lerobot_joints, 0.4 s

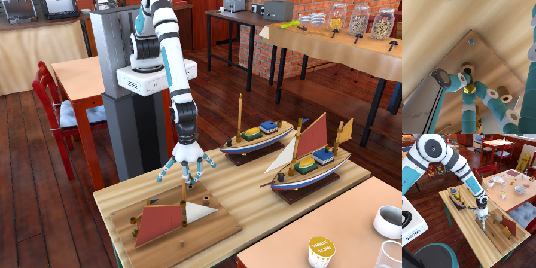R joints 24 43 106 -1 25 1, 550 -221 48, 9 -5 -99, 91 -41 11, 6, tips 0 -11 146, 105 -34 136, 7 9 146, -6 9 146, -103 -33 137. Torso joints 697. Base. Camera 1147 -763 713, -60 61 -51, 72 70 -2
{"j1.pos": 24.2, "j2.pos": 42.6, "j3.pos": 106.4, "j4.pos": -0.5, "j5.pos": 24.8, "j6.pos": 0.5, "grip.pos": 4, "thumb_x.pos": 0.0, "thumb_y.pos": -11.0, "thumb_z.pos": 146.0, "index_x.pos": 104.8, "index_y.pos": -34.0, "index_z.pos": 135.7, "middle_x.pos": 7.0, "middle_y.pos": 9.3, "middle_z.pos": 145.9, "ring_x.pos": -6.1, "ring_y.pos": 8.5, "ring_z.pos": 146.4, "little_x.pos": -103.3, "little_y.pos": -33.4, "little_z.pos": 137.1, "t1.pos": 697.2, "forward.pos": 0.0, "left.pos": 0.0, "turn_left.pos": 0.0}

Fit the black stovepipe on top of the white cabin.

{"j1.pos": 23.0, "j2.pos": 29.7, "j3.pos": 112.8, "j4.pos": -0.4, "j5.pos": 29.0, "j6.pos": -4.2, "grip.pos": 0, "thumb_x.pos": 0.0, "thumb_y.pos": 5.0, "thumb_z.pos": 135.8, "index_x.pos": 94.0, "index_y.pos": -30.7, "index_z.pos": 142.4, "middle_x.pos": -1.0, "middle_y.pos": -1.8, "middle_z.pos": 137.7, "ring_x.pos": 2.1, "ring_y.pos": -3.2, "ring_z.pos": 137.6, "little_x.pos": -92.5, "little_y.pos": -30.1, "little_z.pos": 143.5, "t1.pos": 697.1, "forward.pos": 0.0, "left.pos": 0.0, "turn_left.pos": 0.0}
